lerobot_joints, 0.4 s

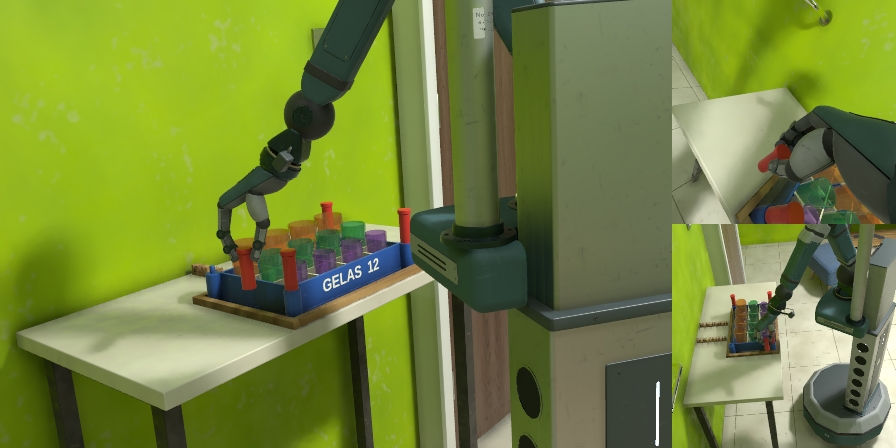R joints -63 15 132 -4 8, 251 427 130, -7 5 -100, 55 84 0, 16, tips 15 32 124, 21 63 125, 4 62 125. Torso joints 612. Base. Camera -848 504 411, 96 -19 -22, -22 -97 -8
{"j1.pos": -63.4, "j2.pos": 15.4, "j3.pos": 131.6, "j4.pos": -4.5, "j5.pos": 8.4, "grip.pos": 16, "thumb_x.pos": 15.1, "thumb_y.pos": 32.0, "thumb_z.pos": 124.3, "index_x.pos": 21.0, "index_y.pos": 63.2, "index_z.pos": 125.3, "middle_x.pos": 3.9, "middle_y.pos": 62.2, "middle_z.pos": 125.0, "t1.pos": 611.8, "forward.pos": 0.0, "left.pos": 0.0, "turn_left.pos": 0.0}

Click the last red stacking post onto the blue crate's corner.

{"j1.pos": -56.4, "j2.pos": 20.1, "j3.pos": 119.3, "j4.pos": 3.6, "j5.pos": 8.2, "grip.pos": 1, "thumb_x.pos": 15.5, "thumb_y.pos": 38.8, "thumb_z.pos": 122.4, "index_x.pos": 20.7, "index_y.pos": 58.0, "index_z.pos": 123.7, "middle_x.pos": 3.9, "middle_y.pos": 60.2, "middle_z.pos": 124.0, "t1.pos": 611.8, "forward.pos": 0.0, "left.pos": 0.0, "turn_left.pos": 0.0}
